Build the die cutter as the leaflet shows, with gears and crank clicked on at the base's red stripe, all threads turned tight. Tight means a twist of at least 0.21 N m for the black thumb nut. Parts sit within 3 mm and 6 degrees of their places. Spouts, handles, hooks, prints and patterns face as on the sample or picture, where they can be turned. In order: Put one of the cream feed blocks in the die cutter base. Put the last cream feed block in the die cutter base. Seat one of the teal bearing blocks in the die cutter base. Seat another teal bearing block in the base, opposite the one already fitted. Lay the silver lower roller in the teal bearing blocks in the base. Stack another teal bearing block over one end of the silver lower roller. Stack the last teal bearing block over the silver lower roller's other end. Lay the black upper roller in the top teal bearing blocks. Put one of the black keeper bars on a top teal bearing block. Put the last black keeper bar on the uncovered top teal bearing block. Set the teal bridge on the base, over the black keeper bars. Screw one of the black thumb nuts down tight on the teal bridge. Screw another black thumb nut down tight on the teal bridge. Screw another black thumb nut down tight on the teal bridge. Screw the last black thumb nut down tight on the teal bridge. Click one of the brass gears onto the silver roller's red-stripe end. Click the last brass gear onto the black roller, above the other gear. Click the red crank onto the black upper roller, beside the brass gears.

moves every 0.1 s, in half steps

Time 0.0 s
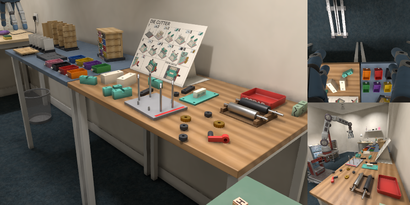C522 R357540563500600499434501575126t518426647i518574647m482574647r482426647e351452472

hold
B504500498
B513500495
B525500489
B537500484
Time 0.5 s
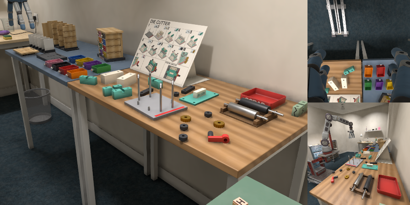C522 R366540567500600499436501577126t518426647i518574647m482574647r482426647e356452475

B548501480
B556502477
B561502474
B564503472
B564505473
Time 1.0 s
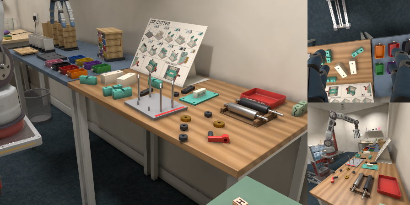C522 R407540581500600499443500582126t518426647i518574647m482574647r482426647e387452489

B560507474
B554507477
B546506480
B537506484
B525505489
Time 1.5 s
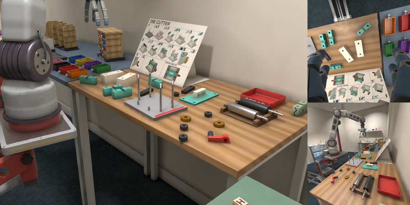C522 R439540591500600499450500586126t518426647i518574647m482574647r482426647e414452502

B513502494
hold
hold
hold
hold
R502500500
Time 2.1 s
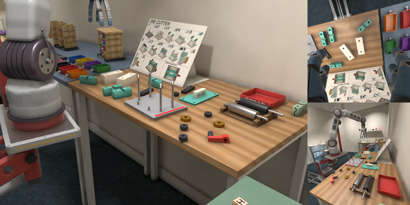C522 R441540591500600499450501587126t518426647i518574647m482574647r482426647e417452503

R507500505500496500500t500504500i500496500m500496500r500504500
R516506513500492500500t500507500i500493500m500493500r500507500
R529536523500484500500t500510500i500490500m500490500r500510500
R538566530502478500500t500510500i500490500m500490500r500510500
R530582525502482500500t500509500i500490500m500490500r500510500
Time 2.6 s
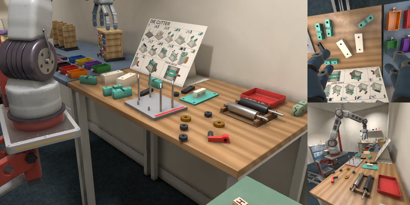C522 R447547596499600500441500581110t518437647i518563647m482563647r482437647e420454510

R518584515500490498500t500506500i500490500m500490500r500510500
R509584507t500505500i500489500m500489500r500511500
R505582505t500505500i500489500m500489500r500511500
R504580503t500507500i500489500m500489500r500511500
R504578503t500508500i500489500m500489500r500511500
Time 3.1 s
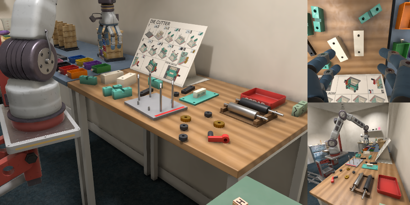C522 R449569598500600500437500578084t518447647i518547647m482547647r482453647e424460520

R502578500t500508500i500490500m500490500r500510500
R502576500t500508500i500496500m500496500r500504500
R500564500t500508500i500496500m500496500r500504500
R500544502t500508500
R500522500t500502500i500490499m500490499r500510499
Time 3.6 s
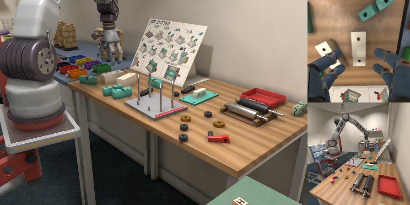C522 R450587598500600500437500578062t518460647i518538647m482538647r482462647e427465528

Rt500512498i500476495m500476495r500524495
R500500500t500502500i500501500m500501500r500499500
hold
hold
Rt500499500
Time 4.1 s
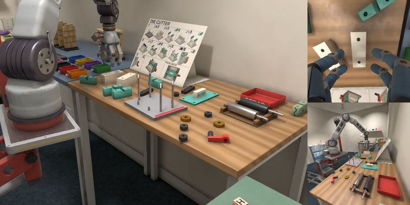C522 R450588598500600500437500578055t518464647i518535647m482535647r482465647e427466528

R500502500t500502500i500499500m500499500r500501500
R500514500t500504499i500494499m500494499r500506499
R500528500t500510498i500485497m500485497r500515497
R500544502t500502500i500498500m500498500r500502500
R500552502t500498501i500504501m500504501r500496501
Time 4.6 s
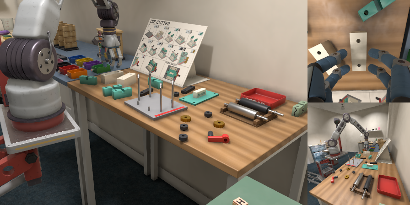C522 R450594598500600500437500578040t518471646i518526645m482526645r482474645e428468531

R500552502t500496501
R500546500
R500536500
R500522500
R500510500
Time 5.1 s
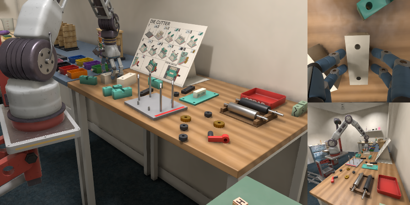C522 R450605599500600500437500578051t518467647i518533647m482533647r482467647e430473536

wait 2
R500500500t500502500i500498500m500498500r500502500
Rt500505500i500495500m500495500r500505500
Rt500505500i500495500m500495500r500505500
Rt500505500i500495500m500495500r500505500
Rt500505500i500495500m500495500r500505500
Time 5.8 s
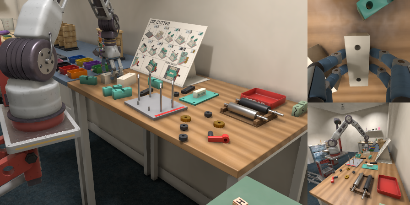C522 R450605599500600500437500578041t518472647i518529647m482529647r482471647e430473536

Rt500505500i500495500m500495500r500505500
Rt500501500i500498500m500495500r500505500
Rt500508498i500489497m500489497r500511497
Rt500521492i500469488m500470488r500530488
Rt500533484i500454475m500455475r500545475
R500498500t500535481i500452471m500452471r500548471
R500484500t500534482r500547472
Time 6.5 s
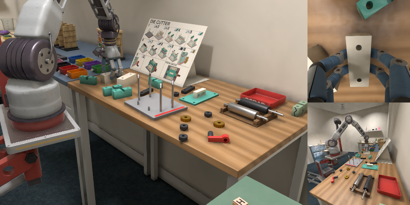C522 R450605599500600500437500578033t518476646i518525646m482525646r482476646e430473536

R500468500r500546473
R500450500t500533483
R500440498
R505434493
R512438488
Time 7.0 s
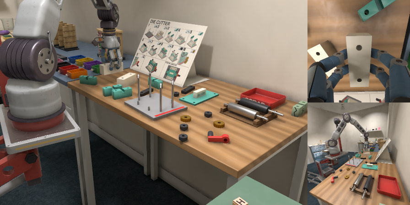C522 R450592598500600500437500578033t518477646i518525646m482525646r482476646e428467529

R517446480500506502500
R525456472500516502500
R539462456500532500500
R552466439500546500500
R560466430500550500500
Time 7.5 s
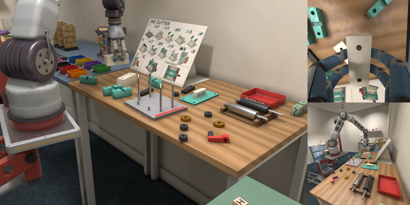C522 R459580588500600500456500590033t518477646i518525646m482525646r482476646e429460518

R563466425498550500500
R565466423498548500500
R567468423500548500500
R567468423500548500500
R567466423498548500500
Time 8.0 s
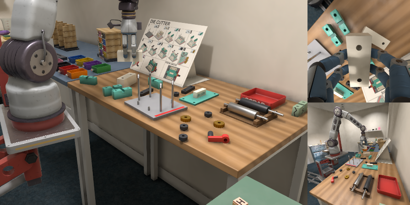C522 R477571568499600501501499600033t518477646i518525646m482525646r482476646e432454503

R565466423498548500500
R565466423498548500500
R567468424498548500500
R567468423498550500500
R567470424500552498500
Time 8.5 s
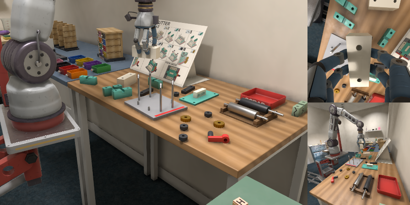C522 R495562547499600500545501589033t518477646i518525646m482525646r482476646e434451492

R564474425500554498500
R555486436498556500500
R545502448498552500500
R539526456498532500500
R535546459500512500500
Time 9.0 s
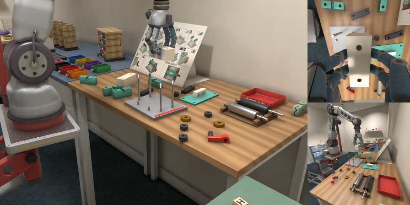C522 R509561530499600500580501561033t518477646i518525646m482525646r482476646e439451487

R525562472
R515570484
R507576493
R503578496
R500578500
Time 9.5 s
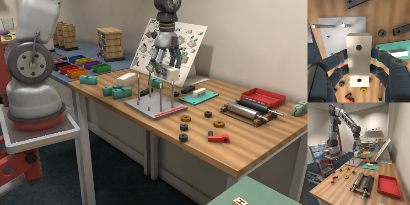C522 R513580526499600500580501560033t518477646i518525646m482525646r482476646e449456491

R500574502
R500560500
R500542500
R500520500
hold
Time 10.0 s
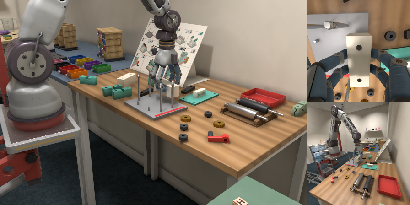C522 R512594526499600500580501560033t518477646i518525646m482525646r482476646e457461495

hold
hold
R500500500
R500504500
R500508500500498498500
R500510500
